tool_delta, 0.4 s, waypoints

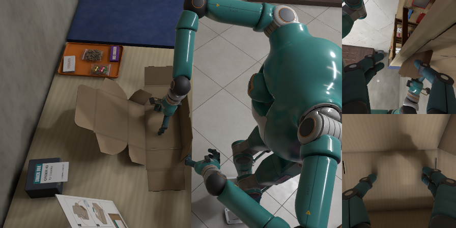R 0 1150 798, -32 95 1, -8 -3 100, 100, tips 0 -59 145, 12 58 147, -12 59 146. L 159 1123 621, -12 62 78, -99 0 -15, 65, tips 0 42 145, 12 -40 146, -12 -41 147. Base. Camera 1171, 3 81 59, 100 -4 0

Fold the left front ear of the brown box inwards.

R497502508498499500500t500500501i500500500m500499500 L463534526500500500499t500500500i500500500m500500500 B500500500
